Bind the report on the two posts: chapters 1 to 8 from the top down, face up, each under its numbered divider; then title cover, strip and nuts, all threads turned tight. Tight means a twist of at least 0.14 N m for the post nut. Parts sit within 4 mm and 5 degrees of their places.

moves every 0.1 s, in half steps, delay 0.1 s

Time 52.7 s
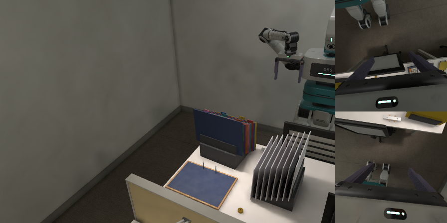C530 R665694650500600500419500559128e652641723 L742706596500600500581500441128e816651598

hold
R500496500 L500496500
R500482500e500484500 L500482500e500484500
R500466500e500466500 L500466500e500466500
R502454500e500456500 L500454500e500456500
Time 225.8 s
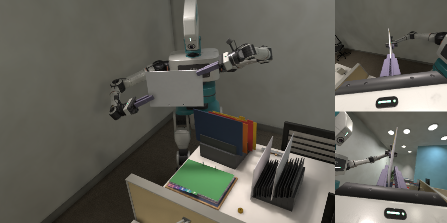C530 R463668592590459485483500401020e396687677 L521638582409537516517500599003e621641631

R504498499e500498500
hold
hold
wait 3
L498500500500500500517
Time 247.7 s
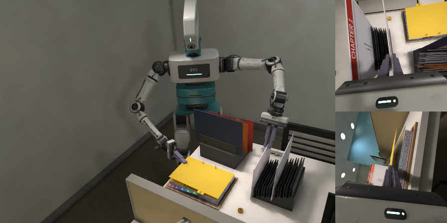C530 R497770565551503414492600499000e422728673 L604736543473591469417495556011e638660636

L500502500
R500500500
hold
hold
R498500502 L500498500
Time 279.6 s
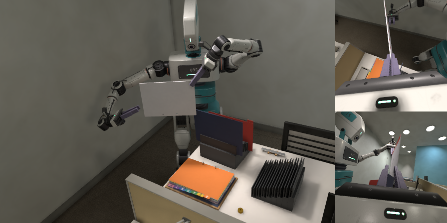C530 R436693605589457485483500401020e395692682 L512657590439579508515501599003e606630631

L497500506
L500498500502500502500
hold
hold
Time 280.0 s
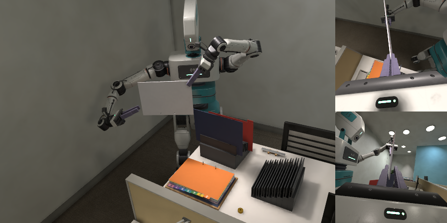C530 R436693605589458485483500401020e395692682 L510658593440579510517501599003e605630631

R527488498
R554476495
R558474491498500500500
R546478491e498490502
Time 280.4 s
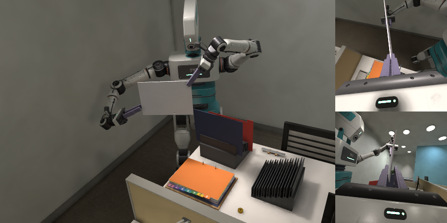C530 R442690604589457485483500401020e394691683 L509658592440579510517500599003e605630631

R529486495e498488500
R514492498500500500480
R506498499
L500500500502500502500
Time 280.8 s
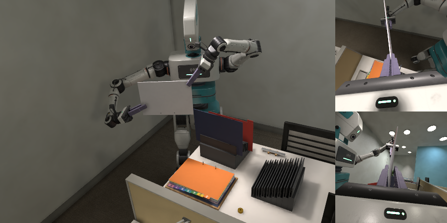C530 R449687603589457485483499401020e394689683 L509657592440579510517500599003e605630631

R502500500
hold
hold
hold
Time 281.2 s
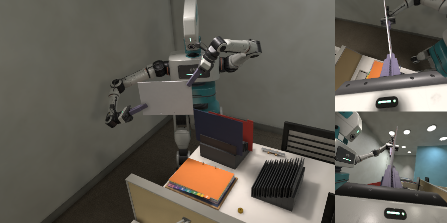C530 R450687603589457485483499401003e394689683 L510658592440579511517500599003e605630631

hold
R500498500 L500498500500500500517
hold
R500498500 L500498500
hold
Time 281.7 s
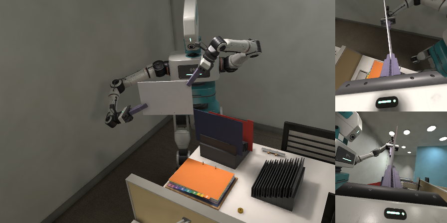C530 R450687603589457485483499401003e394689683 L509657592440579510517500598009e604630631

R500496500
hold
hold
L502498500
L506490499
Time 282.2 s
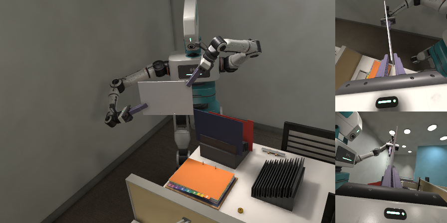C530 R450687603589458485483499401003e394689683 L510657592440579511517500598020e604630631

L527466496
R502502498502500498500 L548448492e505482517
R515520484513504492500 L564472490499500494500
R528540468526506488500 L568512491498502488500
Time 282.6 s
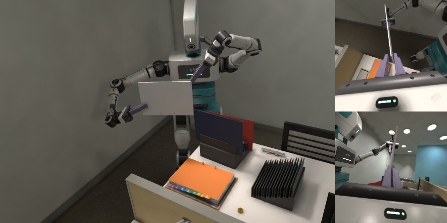C530 R450687602589458484483501402003e394689683 L517650591440579510517500599020e605628633

R533552461533506485500 L569546489497504483500
R533552461533506485500 L568566491497506481500
R534552463533508487500 L566570493497506481500
R534552463533508487500 L568568491497504481500
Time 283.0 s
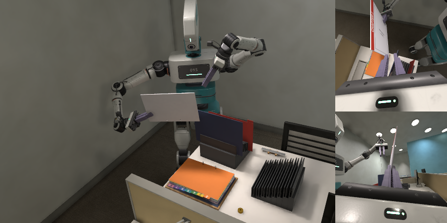C530 R457698594583454468479527406003e395694682 L532660589451586510520500598020e612630634

R534554463531506487500 L568568491495504481500
R533556463531506487500 L569570489495504481500e529512507
R533556463533506487500 L569568489497506481500e525510508
R534554463533506487500 L562562492497504481500
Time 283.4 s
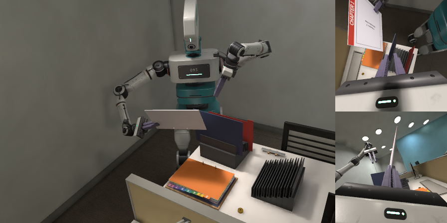C530 R465711585577457452477551417003e398699680 L547676587463593509524500597020e619633635

R536554463531506485500e517520481 L537538496498502488500
R534556465531506485500 L512512498
R534556465531506487500
R534556467531508487500
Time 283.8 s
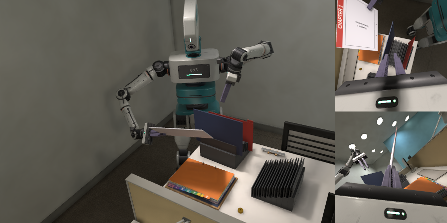C530 R472723577570463438480572434003e401704676 L554682586470595508525500597020e623635636

R534552467531508487500
R534552469531506485500
R532550469531506485500
R532550469531508487500 L500500500
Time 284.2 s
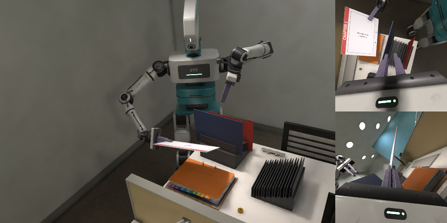C530 R480736570562473426485588455003e406710673 L554682586470595508525500597020e622635636

R531546471531506487500
R531546471531506485500
R531550471531508485500
R533556473531508487500
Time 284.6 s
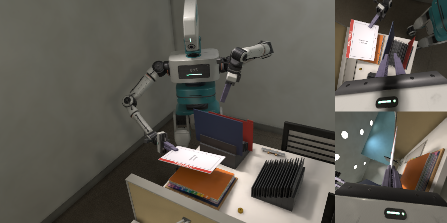C530 R487747563556487418492598479003e411716671 L554682586470595508525500597020e622635636

R533566473526506488500e538526478
R531572475522504489500e545526473
R520556487513502494500e535520484
R507530497e517510493
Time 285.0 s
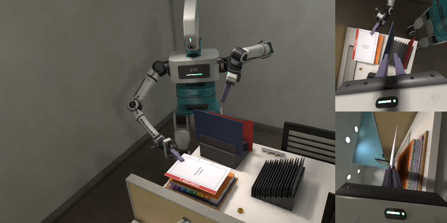C530 R494761557552500414499600500003e419722667 L554682586470595508525500597020e622635636

R500512502e507504497
Re502502498
R500500500
hold
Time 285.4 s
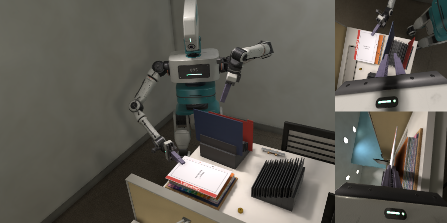C530 R494764557551501414499600500003e421723666 L554682586470595508525500597020e622635636

R500498500498500498500
hold
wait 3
R500496502
hold
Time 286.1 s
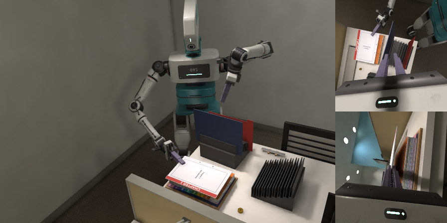C530 R494764557551500414500600500003e422723666 L554682586470595508525500597020e622635636

hold
R502498500
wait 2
R502496502498502500500
R504494503498504500500
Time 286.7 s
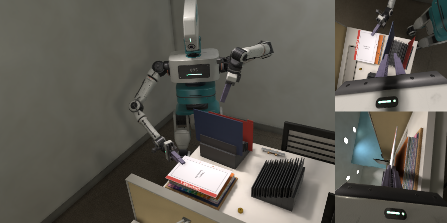C530 R494764557551500414499600500003e421723666 L554682586470595508525500597020e622635636

hold
hold
hold
hold
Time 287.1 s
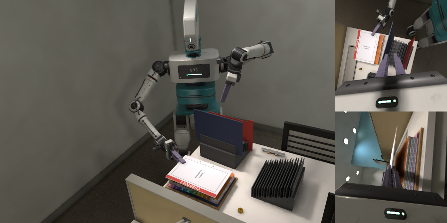C530 R495764558550500413499600500003e422724667 L554682586470595508525500597020e622635636

hold
R510502512 L511532530501514496491
R518506523 L521564558501528494500
R520508526 L525578567501530494500
R515506519 L523576567499530492500
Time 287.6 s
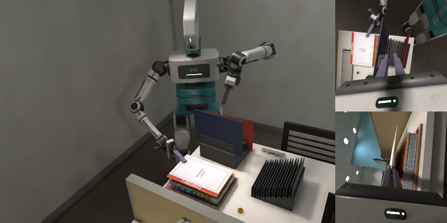C530 R497765561550500413499600500003e422725669 L557691594474596512538499593011e627638637

R510506514 L525574567500530490500
R505504507 L528570565499530492500e530518515
R503506505 L523574559499526494500
R502508502 L515576547499520494500
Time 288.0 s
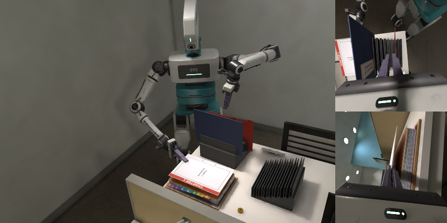C530 R499766563550500413499600500003e423727670 L563708608483597516557497582011e635643640

R500512500 L506554527501512496500
R500512500 L500524510
R500504500499500506500
R500498500498500514500
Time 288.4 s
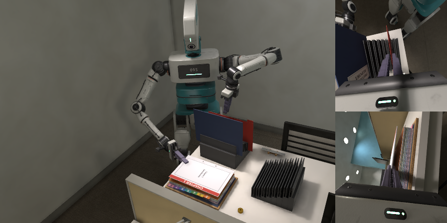C530 R499769563550501413499600500003e424728670 L564718613487598517563495577011e637647640

R500496500496500510500 L500500500
hold
R502498500498500500500
hold
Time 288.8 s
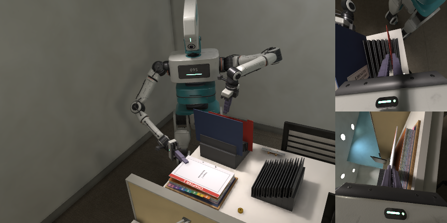C530 R499769563550503413493600499003e423728670 L564718613487598517563495578011e637647640

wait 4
L500504500
R500496500 L497528504
R500496500498500500510 L495552507
R500498500498500500507 L494554509e499512494
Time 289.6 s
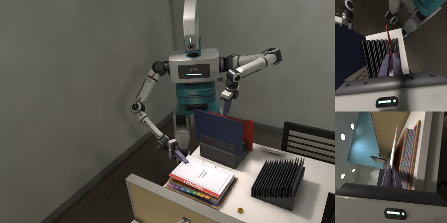C530 R499768563550503413492600499003e423728670 L563722614487598517563495578011e637648640

L495540507
L495524503
L498514502500500500489
L500508502
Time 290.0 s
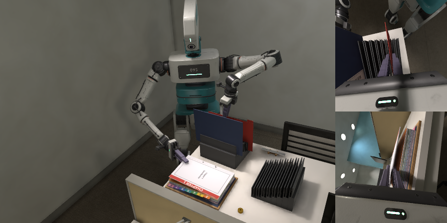C530 R499768563550503413493600499010e423728671 L562730615487598517563495578011e637650638

hold
R498500500
R494500501
R484500501
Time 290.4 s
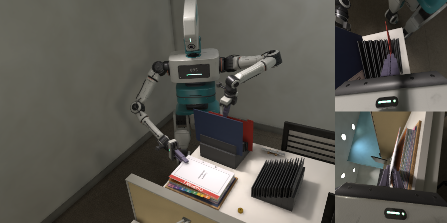C530 R499768563550502413493600498010e423728670 L562730615487598517563495578000e637651638

R473498506
R445498523e461474516
R425498538
R446498530
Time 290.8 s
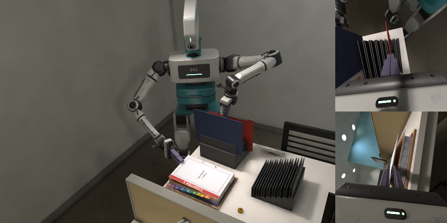C530 R490768567550503413492600499010e418725672 L562730615487598517563495578000e637651638

R482500511
hold
hold
hold
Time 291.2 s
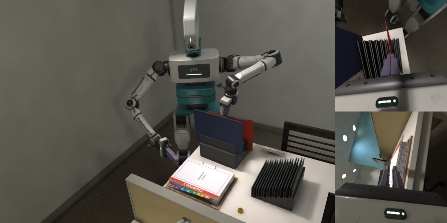C530 R485768569550502413493600498010e414722675 L562730615487598516563495578000e637651638

hold
R502502500
hold
R500502500
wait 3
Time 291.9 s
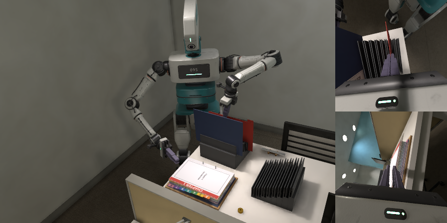C530 R485768569550502413493600498010e414722675 L562730615487598517563495578000e637651638

R486496522490502509510 L498454498
R475494542481506517500 L496408497
R482498550476508520500 L490390500
R495502544476508522500 L485398504e484454510
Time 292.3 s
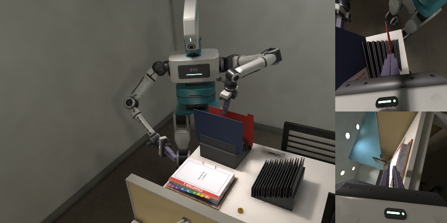C530 R482767575547498412484598490016e412722679 L562718615487598517563495578000e637648640

R499502544476508524500 L476404512498500498500
R494498548476508524500 L466406521497500495500
R488494551476508522500 L461408526
R483490552476508522500e490500527 L457412525498502498500e461450506
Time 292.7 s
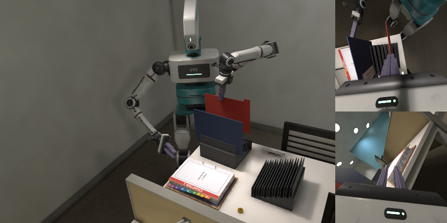C530 R481768586543490410466590474020e412726687 L556696618489598515563495578000e632638641

R479484553476510524500 L448420518494508499500
R476480557478510523500 L436428508488512502500
R472476560478510523500 L429430502485514504500
R472474560478510525500 L427428500485512506500
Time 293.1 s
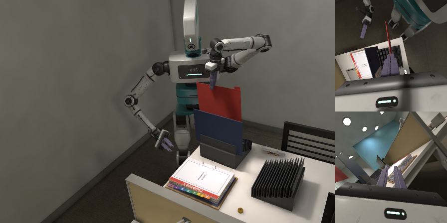C530 R476764598539482410448577462020e409725694 L543679621489599509568500574000e621627641

R476474561476510524500 L429424500485510506500e440458510
R480474562476510522500 L433422501487508506500e439458514
R484476560478508523500 L433422501487506506500e437462514
R490478559478508525500 L433422501487506506500e435466516
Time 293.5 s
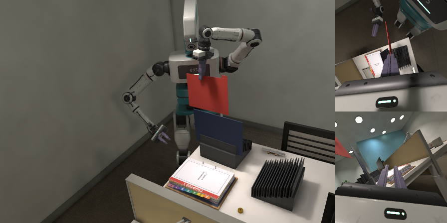C530 R471758612536473411432559455020e405722702 L528662622486599500573510568000e608618643

R498478561476506524500 L427430500489508504500e427472514
R504480561476506524500 L421446497491510505500e423480510
R510482560478506525500 L425496488495510503500e434498495
R518482560477504527500 L434546481502510502500
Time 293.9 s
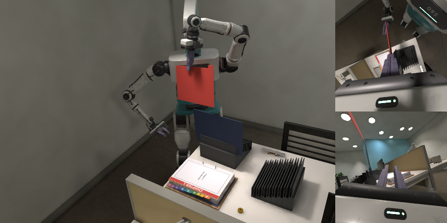C530 R470754625537465414421536451020e404719707 L511649622483598494577517562000e591612645

R525480557477502527500 L451580478506510499500
R528480553478502525500 L467594478509510497500
R534474538480502525500 L477598482511508498500
R539470521480502523500 L483598483511506498500e492538464
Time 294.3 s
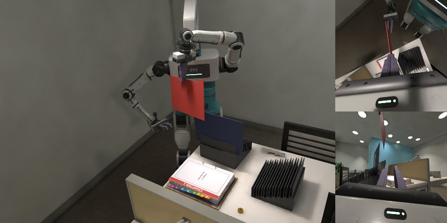C530 R476749637543459419415511449020e403719711 L502666617484599501581513557000e583618638

R528478505488502512500 L487600482511506498500e491540466
R513490496 L491598482511506498500e489546466
R503498494500500500500 L492600485511506498500e487548465
L492598485511506498500
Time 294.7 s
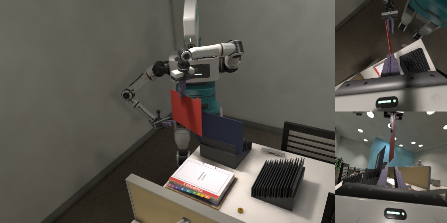C530 R481745638545457422413500450020e403719712 L499689613486599510584506554000e580628630

R500500500 L494594485511506496500
L496584485509504495500
L499554492504502499500
L501524496
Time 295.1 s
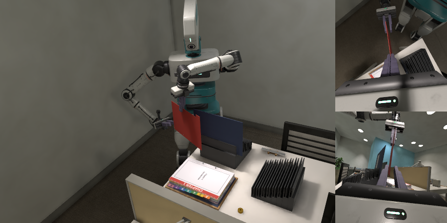C530 R481745638545457422414500450020e403719711 L498708610490598518586500551000e576639624

L500506498500500500500
hold
hold
hold
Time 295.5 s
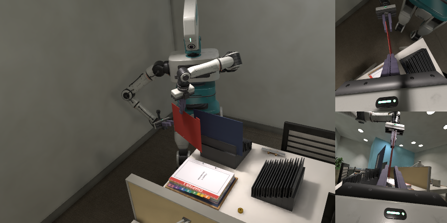C530 R481745638545457422414500450020e403719711 L498710610490598518586500551000e576641623

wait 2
R511488484
R522478465502498502500
R525478462
R520482467500500500500
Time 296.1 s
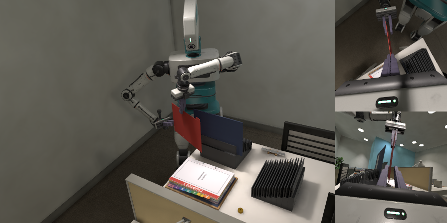C530 R484742633546458422414500449020e403719710 L498710610489598518586500551000e576641623

R514488478e502506486
R508492487500500500480
hold
R500498498
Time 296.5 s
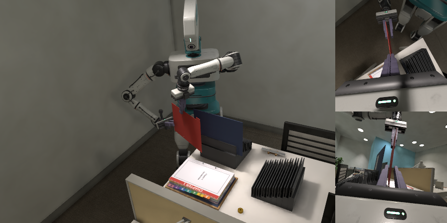C530 R487740629546458422414500449016e404720708 L498710610489598518586500551000e576641623

R502500498
hold
hold
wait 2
L500500500500500500519
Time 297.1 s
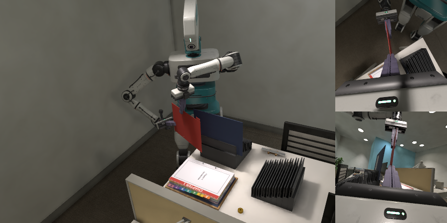C530 R487740629546458422414500449000e404720707 L498710610490598518586500551000e576641623

R500498500
L500498500
hold
R500498500
R500498500
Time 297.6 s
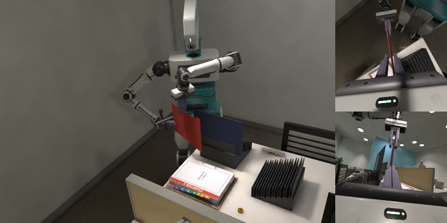C530 R487739629546458422414500449000e404720708 L498709610490598518586500551019e576641623

hold
L500496500
L500488498
L503454492
